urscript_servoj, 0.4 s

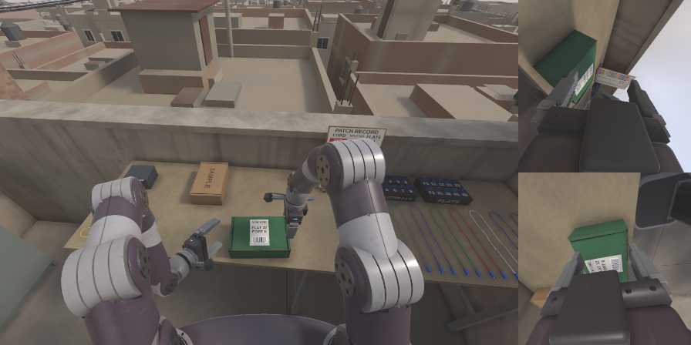R joints -9 35 11 103 6 30 94, 458 -113 159, 1 6 -100, -100 1 -1, 84. L joints 21 40 43 119 -49 -86 84, 424 147 153, 81 -50 -31, 35 0 93, 94. Torso joints 777. Base. Camera 25 -1 837, 72 -1 -69, -1 -100 0
servoj([-0.1576, 0.6045, 0.1919, 1.8049, 0.1113, 0.5171, 1.6380]) # right
rq_move(27) # right
servoj([0.3674, 0.6979, 0.7536, 2.0741, -0.8639, -1.5051, 1.4576]) # left
rq_move(1) # left
set_torso([0.777])
set_base([0.000, 0.000, 0.0000])

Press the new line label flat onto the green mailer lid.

servoj([-0.0286, 0.5650, 0.1888, 1.8236, 0.0956, 0.5588, 1.5246]) # right
rq_move(0) # right
servoj([0.3670, 0.6979, 0.7538, 2.0742, -0.8626, -1.5052, 1.4575]) # left
